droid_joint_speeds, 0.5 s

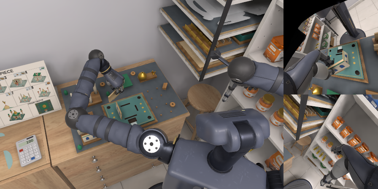R joints 156 11 -94 100 -59 105 -68, 330 0 444, 0 0 -100, 87 -50 0, 96, tips 15 -12 123, 21 106 124, 4 106 125, -13 107 122, -28 104 102. L joints 123 97 -111 87 121 -106 -106, 345 530 169, 15 3 -99, 23 97 6, 1, tips 15 -38 124, 24 -53 125, 6 -55 125, -10 -43 56, -22 -42 51. Torso joints 643. Base. Camera -282 148 1077, 57 21 -79, 38 -93 2

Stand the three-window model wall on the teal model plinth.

[0.00, 0.00, 0.00, 0.00, 0.00, 0.00, 0.00, 0.00, 0.000, 0.000, 0.000, 0.000, 0.000, 0.000, 0.000, 0.000, 0.000, 0.000, 0.000, 0.000, 0.000, 0.000, 0.000, -0.10, -0.26, -0.02, -0.06, 0.06, -0.16, -0.55, 1.00, 0.000, 0.000, 0.000, 0.000, 0.000, 0.000, 0.000, 0.000, 0.000, 0.000, 0.000, 0.000, 0.000, 0.000, 0.000, 0.000, 0.000, 0.000, 0.000]
